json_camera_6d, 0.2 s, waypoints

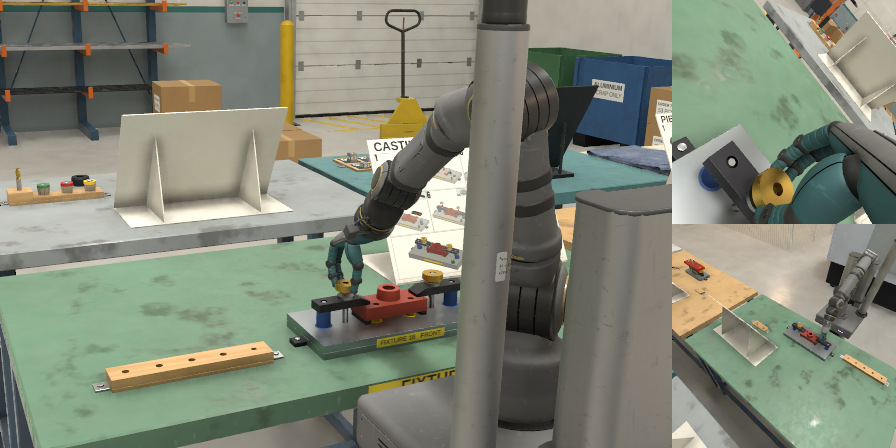R 17 99 1408, -2 96 27, -57 -24 79, 28, tips 12 19 104, 20 59 105, 5 60 106. Base. Camera 578, 2 -96 -28
{"arm": {"position": [0.017, 0.099, 1.408], "rotation": [-0.821, 0.136, -0.555, -0.571, -0.236, 0.786], "gripper": 0.028, "thumb": [0.012, 0.019, 0.104], "index": [0.020, 0.059, 0.105], "middle": [0.005, 0.060, 0.106]}, "base": [0.000, 0.000, 0.000]}

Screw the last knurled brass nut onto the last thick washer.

{"arm": {"position": [0.016, 0.099, 1.409], "rotation": [-0.999, -0.016, -0.038, -0.032, -0.275, 0.961], "gripper": 0.013, "thumb": [0.017, 0.048, 0.094], "index": [0.018, 0.042, 0.100], "middle": [0.005, 0.044, 0.099]}, "base": [0.000, 0.000, 0.000]}
